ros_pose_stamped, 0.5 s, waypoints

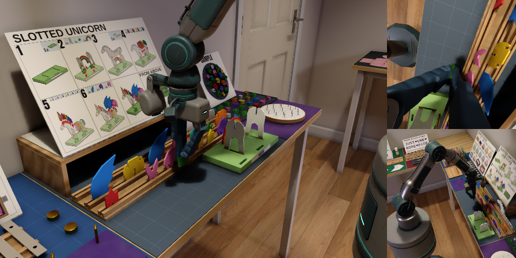R 577 55 86, 2 1 -100, 98 -18 1, 3. Base. Camera 245 666 471, 40 -82 -41, -90 -45 0
pose: {position: {x: 0.5775, y: 0.0547, z: 0.0865}, orientation: {x: 0.768, y: 0.640, z: 0.009, w: 0.002}}
gripper: {position: 0.0029}
base: {forward: 0.0000, left: 0.0000, turn_left: 0.000}

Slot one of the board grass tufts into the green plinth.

pose: {position: {x: 0.4914, y: -0.0547, z: 0.0665}, orientation: {x: 0.768, y: 0.640, z: 0.001, w: 0.000}}
gripper: {position: 0.0003}
base: {forward: 0.0004, left: 0.0000, turn_left: -0.001}
